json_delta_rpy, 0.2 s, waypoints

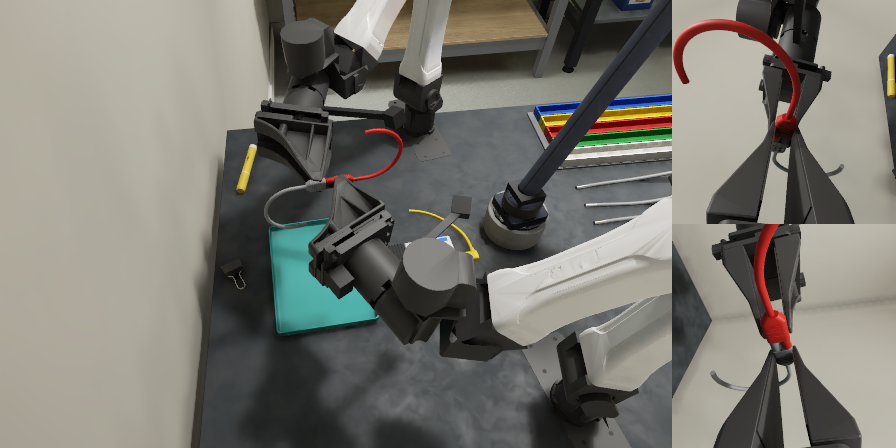R 341 20 254, 40 92 0, -8 3 100, 16. L 314 40 251, 37 -92 11, 6 -9 -99, 16. Camera 413 436 700, -13 -60 -79, -96 26 -4

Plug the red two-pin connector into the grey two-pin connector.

{"right": {"position": {"x": 2.0, "y": 0.6, "z": -0.6}, "rotation": {"roll": -0.1, "pitch": 0.1, "yaw": 0.2}, "grip": 0.08}, "left": {"position": {"x": 2.0, "y": 0.6, "z": -0.6}, "rotation": {"roll": 0.0, "pitch": 0.2, "yaw": -0.3}, "grip": 0.08}}
